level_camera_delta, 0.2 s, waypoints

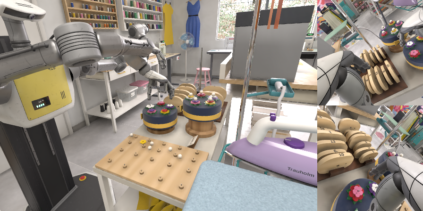R -8 297 831, 0 100 0, 100 0 6, 95, tips 10 -4 134, 26 109 136, 7 106 136, -10 43 71. L -40 183 1060, 0 100 0, -93 0 37, 104, tips 9 10 133, 25 -112 135, 6 -113 135, -11 -113 131. Base. Camera 452, -2 38 92, 100 5 0

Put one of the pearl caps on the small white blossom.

R494494476500504500482t502511500i500490500m500490500r500500500 L500500500500500500500 B500500500
